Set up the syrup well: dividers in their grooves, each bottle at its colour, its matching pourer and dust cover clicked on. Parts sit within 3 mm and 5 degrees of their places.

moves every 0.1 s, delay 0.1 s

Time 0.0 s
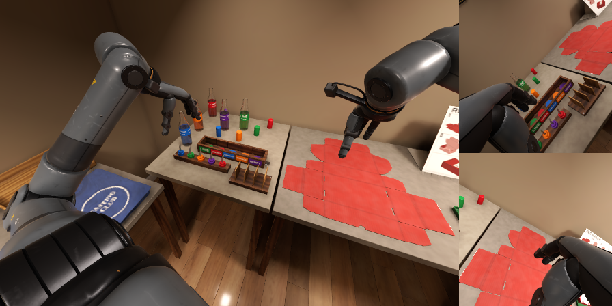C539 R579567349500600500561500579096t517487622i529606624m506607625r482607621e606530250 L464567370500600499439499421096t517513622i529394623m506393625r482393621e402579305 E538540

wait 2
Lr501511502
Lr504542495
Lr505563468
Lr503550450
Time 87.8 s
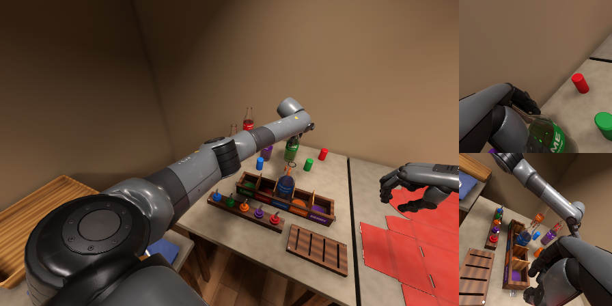C539 R599586316496600505439493579017t517531624i525564625m506563625r487540567e621534208 L575618419504600504440506420051t517487624i526421625m506419625r487460567e494570335 E538540

Lt501480497i499509499m500512497r500500497
Lt502472494i499514498m500516496
Lr500500497
Lt502471494i499516497m500517496r500500497
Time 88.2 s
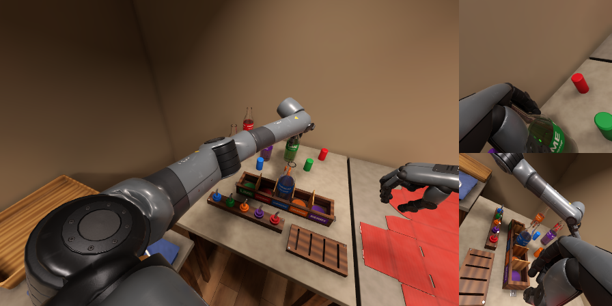C539 R599586316496600505439493579017t517531624i525564625m506563625r487540567e621534208 L575618419504600504440506420047t517485623i526422625m506420624r487460564e494570335 E538540

L500499500r500500497
Lr500500497
hold
L499498500t503471493r500499497
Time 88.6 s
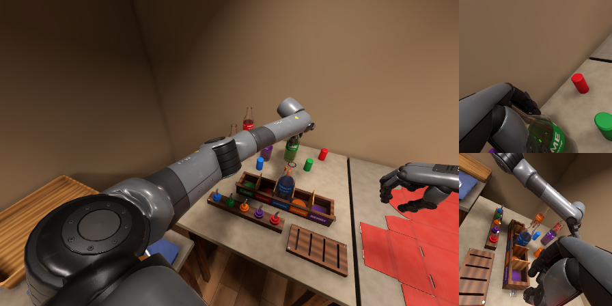C539 R599586316496600505439493579017t517531624i525564625m506563625r487540567e621534208 L575618419504600504440506420047t516485624i526423625m506421625r487460560e494570335 E538540

L499493500e494496503
L498486499
L494479494r500499499
L487478487
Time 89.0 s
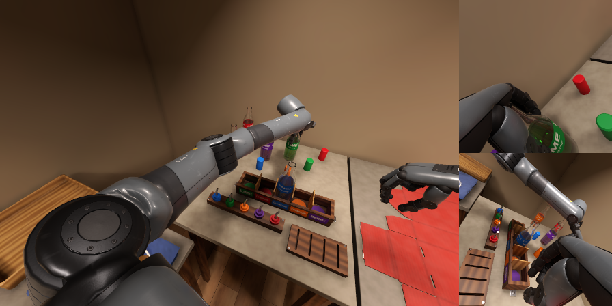C539 R599586316496600505439494579017t517531624i525564625m506563625r487540567e621534207 L574613418503600504440505420047t516485624i526423625m506421625r487458557e489570337 E538540

L477476479
L470474473
L466476469
L464477467
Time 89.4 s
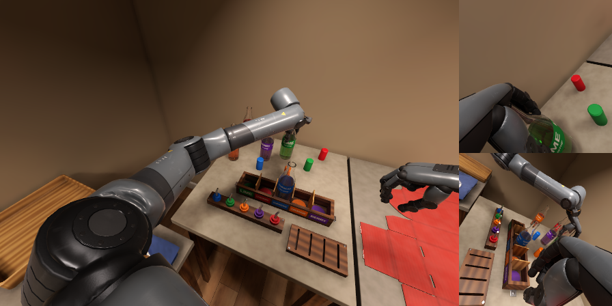C539 R599586316496600505439493579017t517531624i525564625m506563625r487540567e622534207 L562604407504600505440506420047t516485624i526423625m506421625r487458557e469575340 E538540

L463478465
L463479465
L463480465e455496495
L462480465e456493493
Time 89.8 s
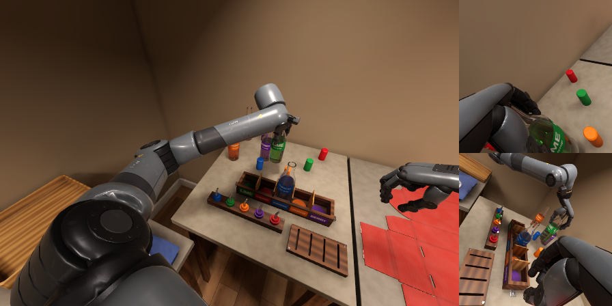C539 R599586316496600505439493579017t517531624i525564625m506563625r487540567e621534207 L546596392504600505440506420047t516485624i526423625m506421625r487458557e448576338 E538540

L462482465e457493490
L463484465e458493487
L465487467e461491486
L469492471
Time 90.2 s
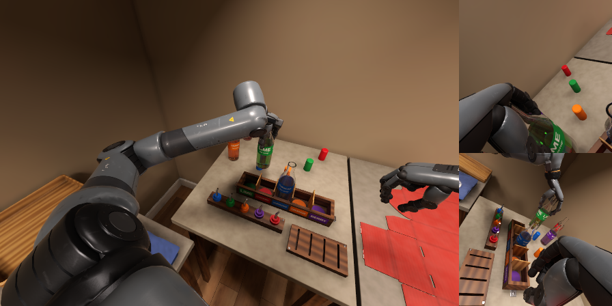C539 R599586316496600505439493579017t517531624i525564625m506563625r487540567e622534208 L530590377504600505440506420047t516485624i526423625m506421625r487458557e429573333 E538540

L477499478
L484505486
L492510493
L497512498
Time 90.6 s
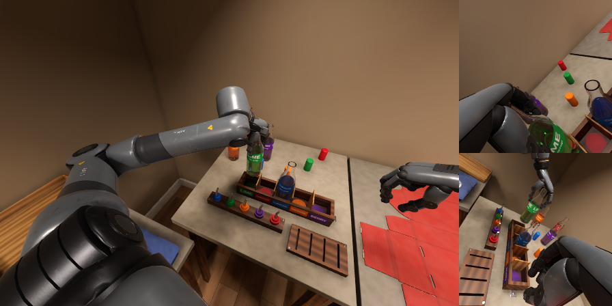C539 R599586316496600505439493579017t517531624i525564625m506563625r487540567e622534208 L522592370504600504440506420047t516485624i526423625m506421625r487458557e420572328 E538540

L500508500
hold
hold
L499498499
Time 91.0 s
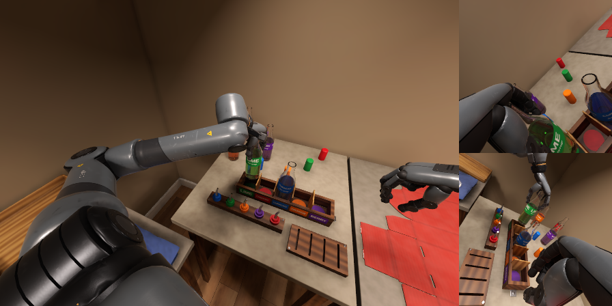C539 R599586316496600505439494579017t517531624i525564625m506563625r487540567e621534207 L522595370504600504440505420047t516485624i526423625m506421625r487458557e420573327 E538540

hold
Lt504470493r500499499
L500499500
L500505501500500501500
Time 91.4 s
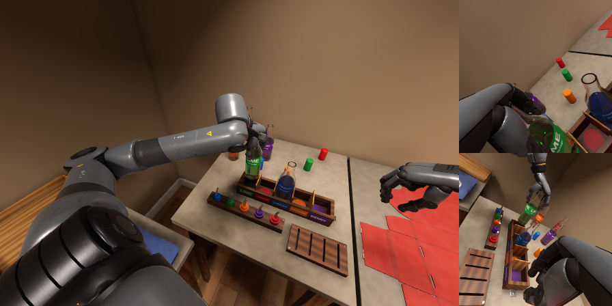C539 R599586316496600505439494579017t517531624i525564625m506563625r487540567e621534207 L522595370504600504440505420047t517485624i526423625m506422625r486457556e420573327 E538540

L499512502
L499520502500500501500
L499526501
L500528500500500501500
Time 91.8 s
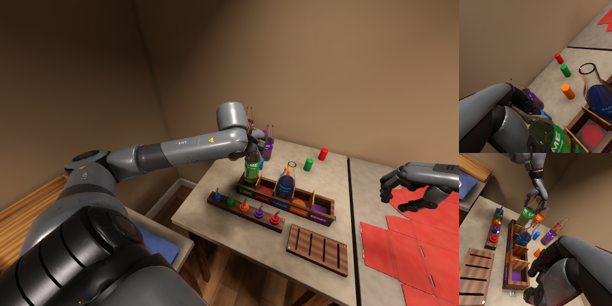C539 R599586316496600505439494579017t517531624i525564625m506563625r487540567e621534207 L522602371502600504440504420047t518485624i526423625m506422625r486457556e420575326 E538540

L500527499
L500520499
L500513499
L500505499
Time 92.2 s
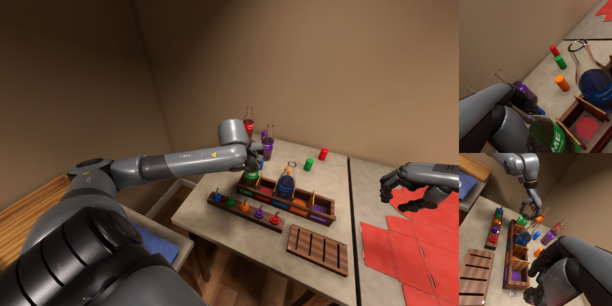C539 R599586316496600505439494579017t517531624i525564625m506563625r487540567e621534207 L522614371501600503440503420047t518485624i526423625m506422625r486457556e420580324 E538540

hold
hold
hold
hold
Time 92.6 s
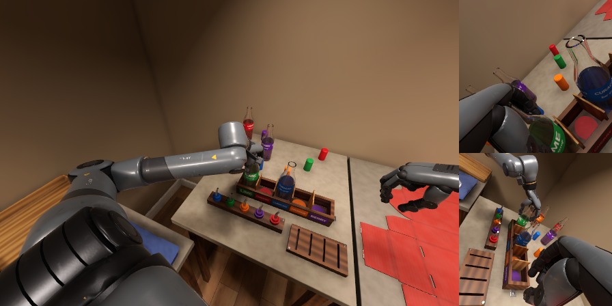C539 R599586316496600505439494579017t517531624i525564625m506563625r487540567e621534207 L522615371502600503440504420047t518485624i526423625m506422625r486457556e420580324 E538540

hold
L500497499
Lt501470493m500515496
hold
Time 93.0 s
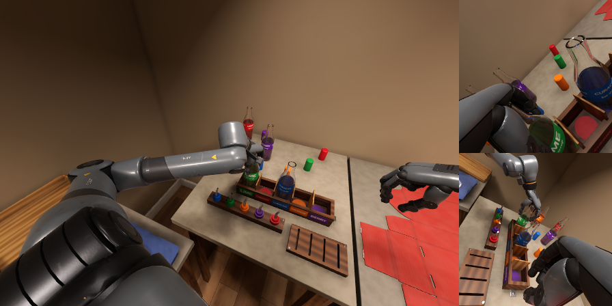C539 R599586316496600505439494579017t517531624i525564625m506563625r487540567e621534207 L522614371502600503440504420047t518485624i526423625m506422625r486457556e420580324 E538540

hold
L500499500
L499502500t502477496i499511498m500512497
L499502500t501492499i500504499m500504499
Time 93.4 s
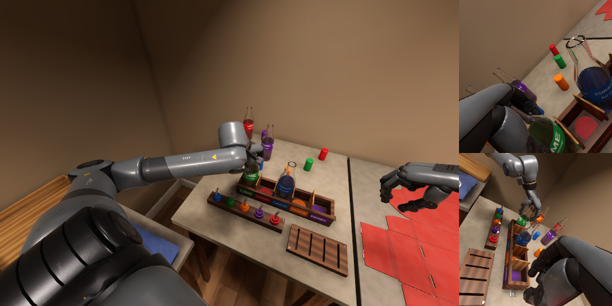C539 R599586316496600505439494579017t517531624i525564625m506563625r487540567e621534207 L522615371502600503440504420047t516485624i526423625m506421625r486457556e420580323 E538540

L500501499t500501500i500499500m500499500
Lt500501500
Lt500501500i500498500m500498500
L500500500t500501500i500497500m500498500
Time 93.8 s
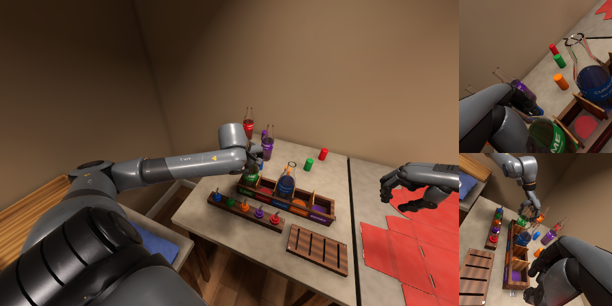C539 R599586316496600505439493579017t517531624i525564625m506563625r487540567e622534208 L522615371502600504440504420051t516488624i526421625m506420625r486457556e420580323 E538540

Lt500505500i501494500m500495500r500501502
Lt500508500i501493500m500493500r500501505
Lt500505500m500495500r500501505
Lt501501500r500501505
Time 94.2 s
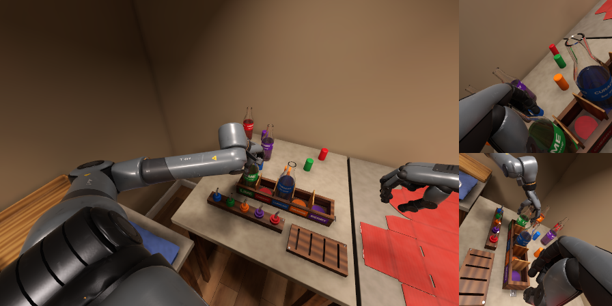C539 R599586316496600505439493579017t517531624i525564625m506563625r487540567e621534208 L522615371502600503440504420065t516495624i527414625m506413625r487458560e420580324 E538540

Lr500501505
Lt500499500r500501504
L500501500t500499500r500501503
hold
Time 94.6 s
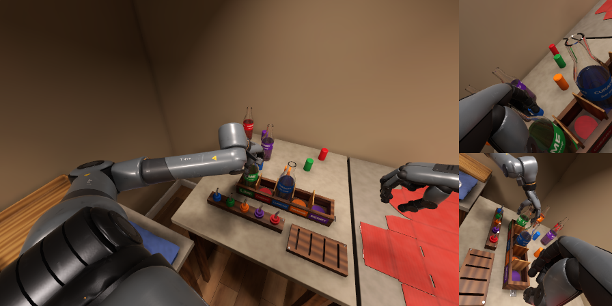C539 R599586316496600505439493579017t517531624i525564625m506563625r487540567e622534208 L522615371502600503440504420065t517494624i527413625m506413625r487459565e420580324 E538540

hold
hold
L499490500
L499480500
L500472499
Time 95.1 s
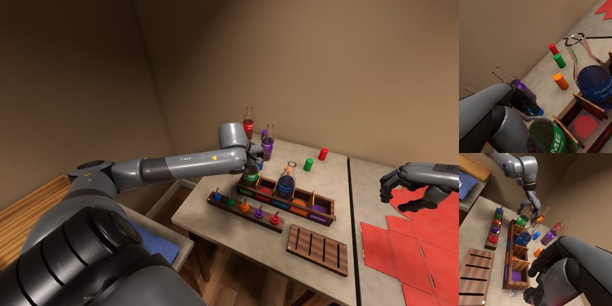C539 R599586316496600505439493579017t517531624i525564625m506563625r487540567e622534208 L522614371502600503440504420064t517494624i527413625m506413625r487460566e420580324 E538540

L501468499
L500466500e503484508
L500466501
L503468505
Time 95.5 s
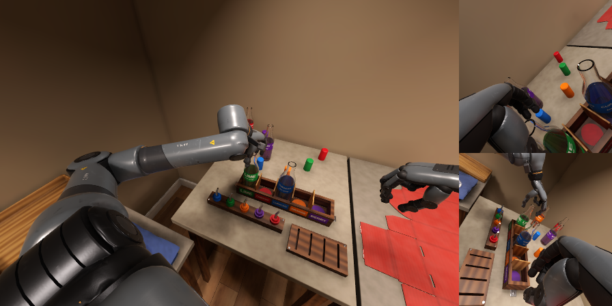C539 R599586316496600505439493579017t517531624i525564625m506563625r487540567e621534208 L521601371501600504440504420064t517494624i527413625m506413625r487460566e420575327 E538540

L506472511
L512478524500500499500
L518484537
L521490544
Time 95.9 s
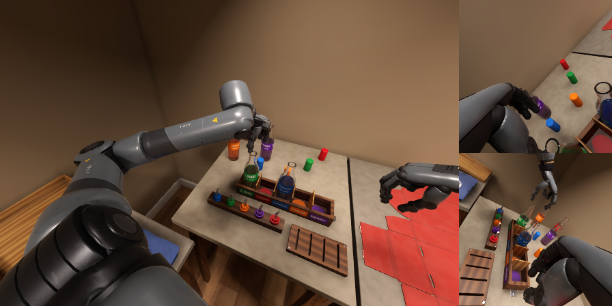C539 R599586316496600505439493579017t517531624i525564625m506563625r487540567e622534208 L526588380502600504440504420064t517494624i527413625m506413625r487460566e429571334 E538540

L522495546
L522498547501500499500
L522500547
L522503546
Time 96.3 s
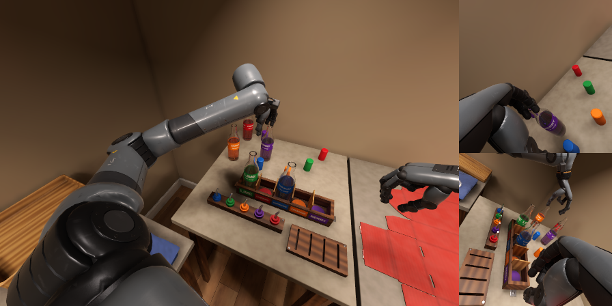C539 R599586316496600505439494579017t517531624i525564625m506563625r487540567e621534208 L535586400502600503440504420064t517494624i527413624m506413625r487460566e446570340 E538540

L522505544501500499500
L519509538
L514513529502500499500
L507516516
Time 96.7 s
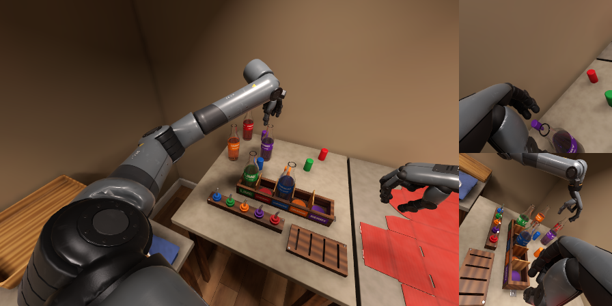C539 R599586316496600505439494579017t517531624i525564625m506563625r487540567e621534208 L544588418503600503439504421064t517494624i527413624m506413625r487460566e461567343 E538540

L502516506
L499511501
hold
hold
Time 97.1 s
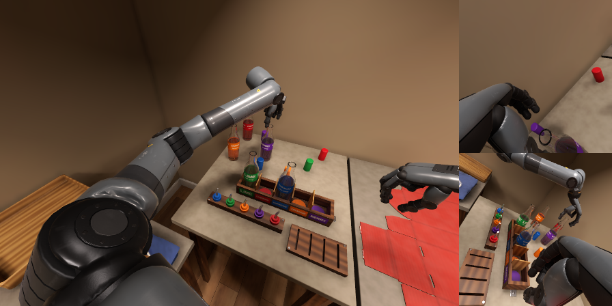C539 R600586316496600505439494579017t517531624i525564625m506563625r487540567e622534208 L545594421503600505439506421064t517494624i527413624m506413625r487460566e462569342 E538540

hold
L501508500
L500517500
L500527500
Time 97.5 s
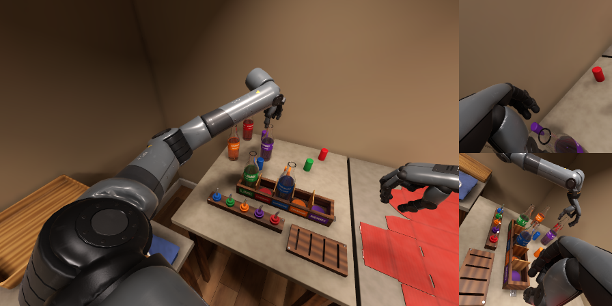C539 R599586316496600505439493579017t517531624i525564625m506563625r487540567e621534208 L545596421503600505439506421064t517494624i527413624m506413625r487460566e462571342 E538540

L500534500
L500538500
L500536500e498511496
L500527500
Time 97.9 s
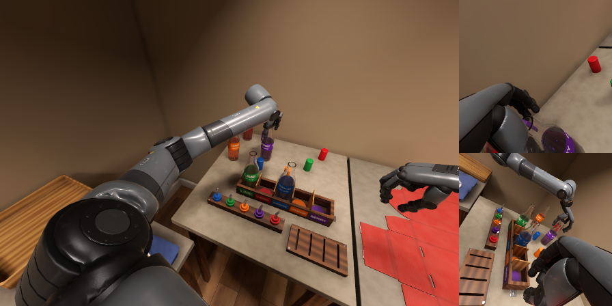C539 R599586316496600505439493579017t517531624i525564625m506563625r487540567e622534208 L545611421503600505439506421064t517494624i527413624m506413625r487460566e461576340 E538540

L500518500
L500509500
hold
hold
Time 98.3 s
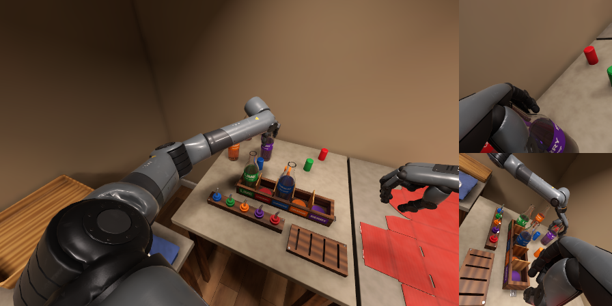C539 R599586316496600505439493579017t517531624i525564625m506563625r487540567e622534208 L545618421504600505439506421064t517494624i527413624m506413625r487460566e461578339 E538540

Lt500498500i500503500m500503500
Lt500496500i499506500m500505500
Lt500496500m500505500
Lt500496500i499505500m500505500
Lt500496500i500505500m500505500
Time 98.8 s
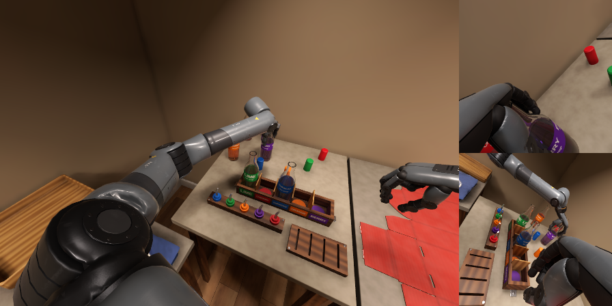C539 R599586316496600505439493579017t517531624i525564625m506563625r487540567e622534208 L545618421504600505439506421054t517490624i527419625m506418625r487460566e461578339 E538540

Lt500496500i500505500m500505500
Lt500501500i500500501m500505500
Lt500495500i500503500m500503499
L500500499t501483498i499508499m500507498r500500498
Lt502472495i499513497m500512496r500500497
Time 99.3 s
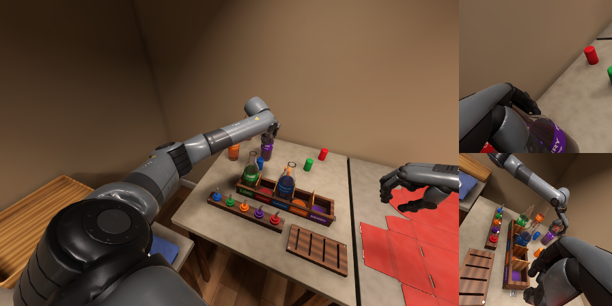C539 R599586316496600505439493579017t517531624i525564625m506563625r487540567e621534208 L545618421504600505439506421050t517489624i526422625m506422625r487460566e461578339 E538540

Lt502471494i499514497m500513496r500500497
Lt503470494i499516497m500516496r500500497
Lr500500497
Lr500500497
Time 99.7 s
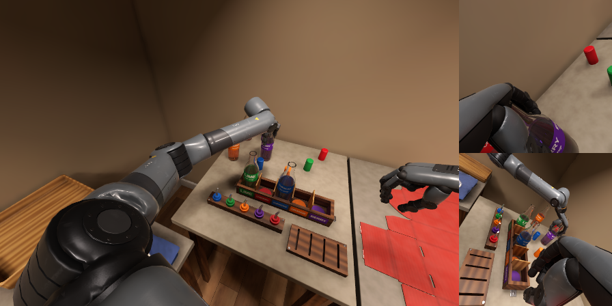C539 R599586316496600505439493579017t517531624i525564625m506563625r487540567e621534208 L545618421504600505439506421047t516487624i526423624m506423624r487460562e461578339 E538540

Lt503470493m500515496r500500497
L500498500
L500491499r500499498
L500482498500501500500
